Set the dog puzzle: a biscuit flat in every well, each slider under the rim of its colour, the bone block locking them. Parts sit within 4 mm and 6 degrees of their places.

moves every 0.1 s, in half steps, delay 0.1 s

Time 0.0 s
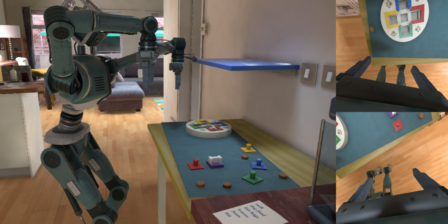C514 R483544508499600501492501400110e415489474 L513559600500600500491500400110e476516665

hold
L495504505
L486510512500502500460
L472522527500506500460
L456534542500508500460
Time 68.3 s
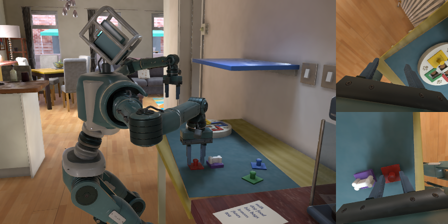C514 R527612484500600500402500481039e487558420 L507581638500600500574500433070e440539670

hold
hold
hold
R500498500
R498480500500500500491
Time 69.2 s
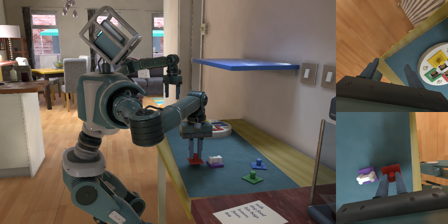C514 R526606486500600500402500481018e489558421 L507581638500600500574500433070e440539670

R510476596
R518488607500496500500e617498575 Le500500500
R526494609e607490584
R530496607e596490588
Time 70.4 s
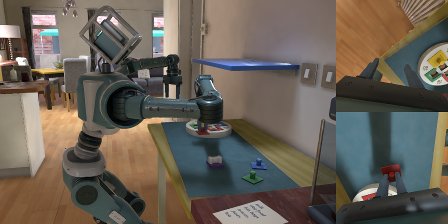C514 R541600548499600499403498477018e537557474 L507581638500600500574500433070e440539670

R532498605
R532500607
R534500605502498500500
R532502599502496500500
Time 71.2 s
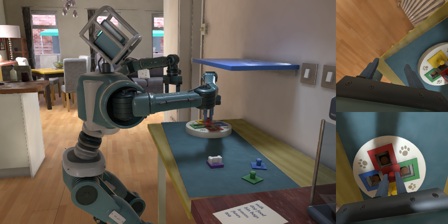C514 R552601589498600500404498474018e537555515 L507581638500600500574500433070e440539670

R506504510
R502502504
hold
hold
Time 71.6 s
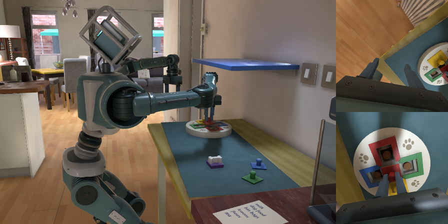C514 R553602592499600500404499473018e536556518 L507581638500600500574500433070e440539670

hold
R500500500
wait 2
R500506500
R500514502500502498500
R500518502
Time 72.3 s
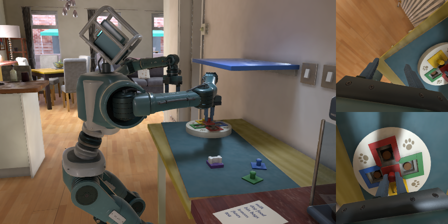C514 R553602592499600500404499474018e536556518 L507581638500600500574500433070e440539670

R500516500
R502514500
R504512500
R504510502
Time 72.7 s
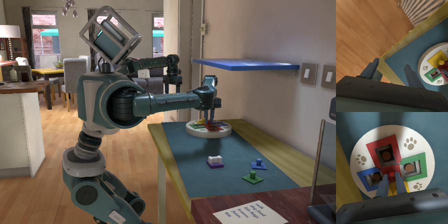C514 R553606592500600500403500474018e536557518 L507581638500600500574500433070e440539670

R502508500
R502504496
R504504490
R505504480500496500500
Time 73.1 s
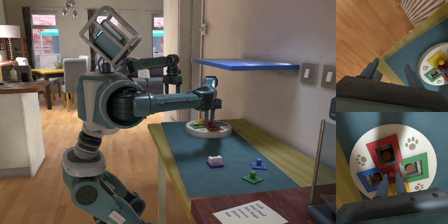C514 R554607591500600500403500474018e536558518 L507581638500600500574500433070e440539670

R507504472498494500500
R511504464498492500500
R510502460498492500500
R510502460
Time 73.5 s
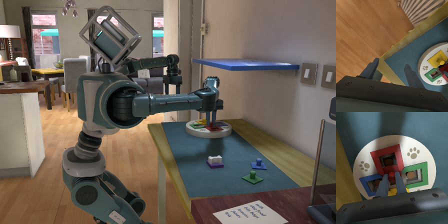C514 R555607586500600500405500470018e538558513 L507581638500600500574500433070e440539670

R511502466
R507502478
R503502486
R502502492
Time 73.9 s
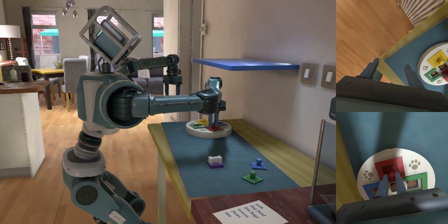C514 R557607580500600500405500469018e539558507 L507581638500600500574500433070e440539670

R502502496500500500510
hold
hold
R500498500
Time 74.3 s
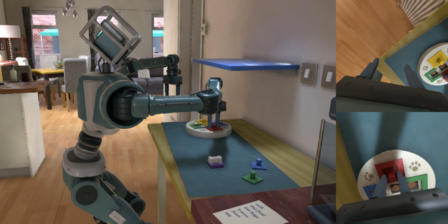C514 R557607579500600500405500469028e539559506 L507581638500600500574500433070e440539670

R500494500
R500478500
R498462498
R492464490
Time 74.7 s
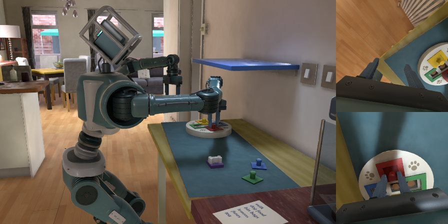C514 R557604579500600500405500469028e539558506 L507581638500600500574500433070e440539670

R483478473500498500511
R474492443500496500500
R471498413500494500500
R484500395498492502500
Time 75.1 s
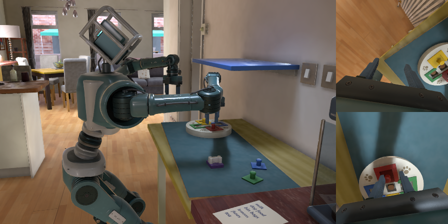C514 R553600571500600500406500467039e540556500 L507581638500600500574500433070e440539670

R500496388498492502500
R514500387500492502500
R518504389500492500500e478502399
R522504389498492500500e470500401
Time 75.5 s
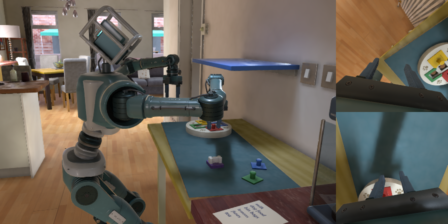C514 R554600548500600500408500461039e538557478 L507581638500600500574500433070e440539670

R524502389498492500500e466502409
R524502389500490502500e461506411
R524498389500490500500
R522500389498492500500
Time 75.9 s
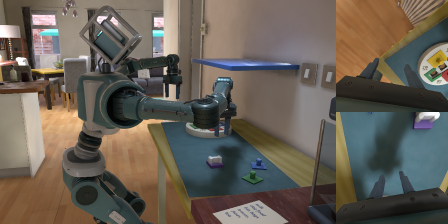C514 R559600525499600500411500455039e531558458 L507581638500600500574500433070e440539670

R524500391498492500500
R524502391500492500500
R524502389500492500500
R522500389498492500500
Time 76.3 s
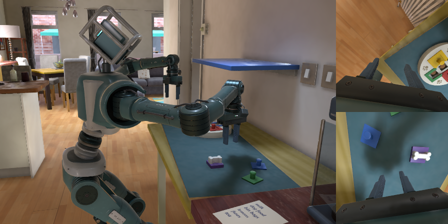C514 R564600502500600500413500450039e521558443 L507581638500600500574500433070e440539670

R522498389498490500500
R524500389500490500500
R524502391500492500500
R522504397498494500500
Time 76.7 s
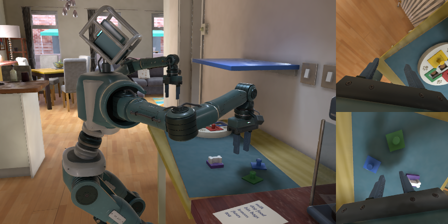C514 R568600479500600500417500445039e511559434 L507581638500600500574500433070e440539670

R518506407498494500500
R513506431
R510508456
R505506478
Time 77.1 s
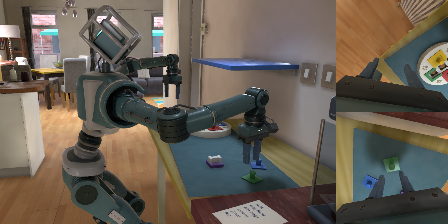C514 R572601462499600500419499442039e506559429 L507581638500600500574500433070e440539670

R504504488
R502502496
hold
hold
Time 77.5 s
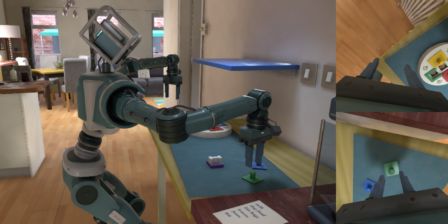C514 R573602460500600500419499442039e505559429 L507581638500600500574500433070e440539670

hold
R500500500
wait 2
R500510500500498500500
R500522502
R500536502
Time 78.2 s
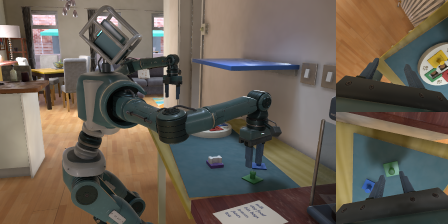C514 R573603460500600500419499441039e505559429 L507581638500600500574500433070e440539670

R502542500
R500538498
R500526500
R500514502
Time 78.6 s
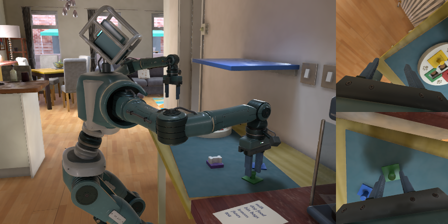C514 R573611460499600500419499441039e505560429 L507581638500600500574500433070e440539670

R500508500
R500504500
hold
R500500500500500500472
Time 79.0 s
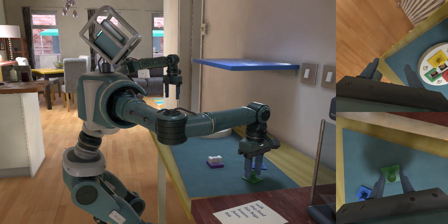C514 R573613460500600500419499441039e504560429 L507581638500600500574500433070e440539670

hold
hold
hold
hold
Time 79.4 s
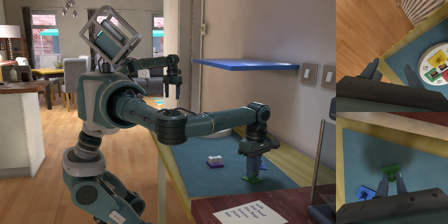C514 R573613460500600500419499441019e504560429 L507581638500600500574500433070e440539670

hold
R500498500500500500491
R500484504
R496470512500498500500
R490462542500492500500
R483462573500486500500
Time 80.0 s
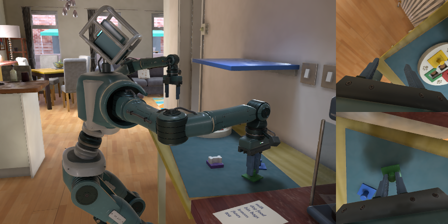C514 R573610461499600500419499441018e505560429 L507581638500600500574500433070e440539670

R478468595500478500500
R476474605502474500500e533492525 Le498500500
R474482609502470500500
R472486611500470500500
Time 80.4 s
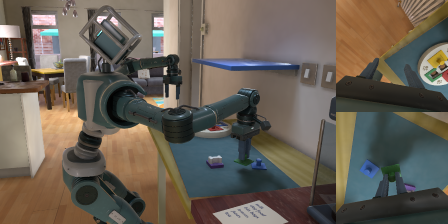C514 R568603479500600500429500430018e510559432 L507581638500600500574500433070e440539670

R468492611500470500500
R468494611500470500500
R466494609500470502500
R466496609500470502500e548494560
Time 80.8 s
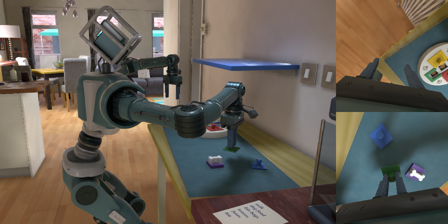C514 R562601502500600499445500416018e519559441 L507581638500600500574500433070e440538670

R468496609502472500500e547490564
R468496611502470500500
R466498611502470500500
R466500609500470500500
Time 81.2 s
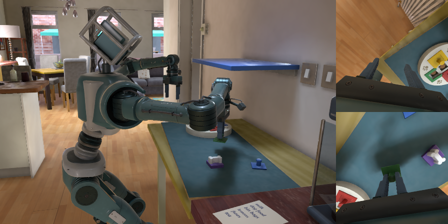C514 R555600524500600500464500407018e529557455 L507581638500600500574500433070e440539670

R468500609500472500500
R470498609500470500500
R470498611502470500500
R470500611502470500500
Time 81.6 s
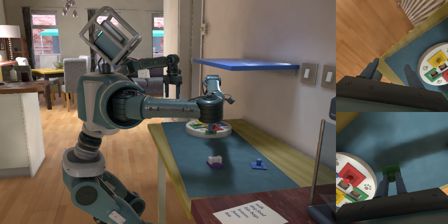C514 R548600547500600499485499401018e537557474 L507581638500600500574500433070e440539670

R470500611502470500500
R474500611500470498500
R482500611500470498500
R496500608500472500500
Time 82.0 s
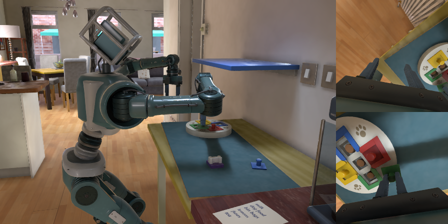C514 R542600570500600500507500400018e540556496 L507581638500600500574500433070e440539670

R527502589502476500500
R555506566502480498500
R559508536502488498500
R545508516
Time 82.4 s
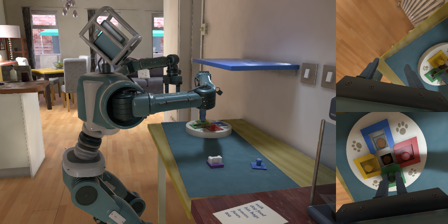C514 R546600589500600500525500403018e537555515 L507581638500600500574500433070e440539670

R528504505
R516502501500500500500
hold
R504500498
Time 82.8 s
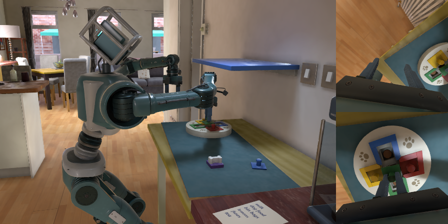C514 R552602592500600500527500404018e536556518 L507581638500600500574500433070e440539670

hold
hold
R500500500
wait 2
R500508500500498500500
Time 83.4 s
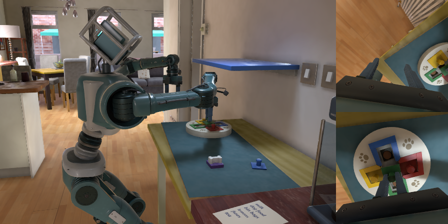C514 R553602592500600500526500404018e536556518 L507581638500600500574500433070e440539670

R500514500
R500518498
R500516498
R500516498
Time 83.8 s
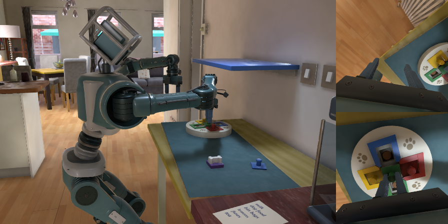C514 R553604591500600500527500404018e536557518 L507581638500600500574500433070e440539670

R500514498
R500510498
R500506496
R498504496
